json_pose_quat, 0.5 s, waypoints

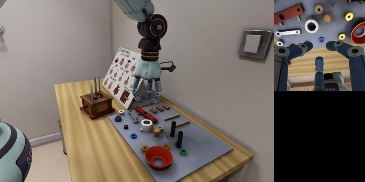R 502 -27 167, 0 2 -100, -66 -75 -1, 31, tips 0 -24 146, 21 12 146, -20 12 146. Base. Camera 210 -494 428, 43 81 -39, 89 -46 3
{"arm": {"position": [0.502, -0.027, 0.167], "rotation": [0.008, -0.935, 0.354, 0.005], "gripper": 0.031, "thumb": [0.000, -0.024, 0.146], "index": [0.021, 0.012, 0.146], "middle": [-0.020, 0.012, 0.146]}, "base": [0.000, 0.000, 0.000]}

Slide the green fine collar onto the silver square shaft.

{"arm": {"position": [0.562, -0.166, 0.109], "rotation": [0.002, -0.825, 0.565, 0.004], "index": [0.020, 0.012, 0.146]}}
